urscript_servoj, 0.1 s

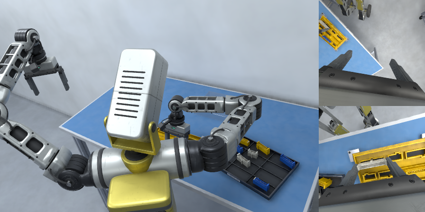R joints 83 41 -87 116 -81 85 -69, 337 -100 58, -21 16 -96, 60 80 0, 79. L joints 169 42 -139 79 -43 116 -158, 347 327 439, 0 0 -100, 0 100 0, 110. Torso joints 383. Base. Camera -566 -153 927, 82 8 -57, -2 -99 -17
servoj([1.4449, 0.7243, -1.5213, 2.0277, -1.4221, 1.4861, -1.2070]) # right
rq_move(71) # right
servoj([2.9570, 0.7327, -2.4282, 1.3703, -0.7538, 2.0159, -2.7492]) # left
rq_move(0) # left
set_torso([0.383])
set_base([0.000, 0.000, 0.0000])

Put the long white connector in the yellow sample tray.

servoj([1.4379, 0.7287, -1.5258, 2.0278, -1.4310, 1.4778, -1.2118]) # right
rq_move(95) # right
servoj([2.9565, 0.7306, -2.4271, 1.3661, -0.7529, 2.0184, -2.7506]) # left
set_base([0.000, 0.000, 0.0001])
